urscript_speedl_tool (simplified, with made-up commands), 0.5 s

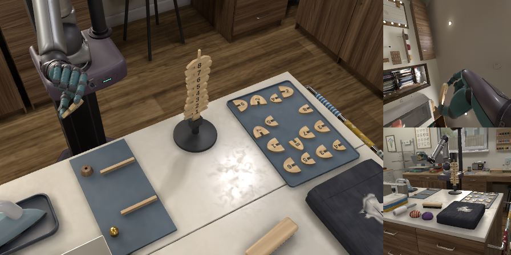R -263 668 643, 6 10 -99, 62 -79 -5, 34, tips 14 14 125, 15 81 126, 6 45 63, -10 43 56, -22 42 51. Base. Camera 1950, 1 75 66, 100 -1 0

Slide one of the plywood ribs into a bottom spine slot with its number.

speedl(in_tool([0.063, -0.013, -0.013, -0.09, 0.32, -0.18]), a=5)
rq_move(205)
set_thumb([0.000, 0.000, 0.000])
set_index([0.000, 0.000, 0.000])
set_middle([0.000, 0.000, 0.000])
set_ring([0.000, 0.000, 0.000])
set_little([0.000, 0.000, 0.000])
set_base([0.000, 0.000, 0.000])
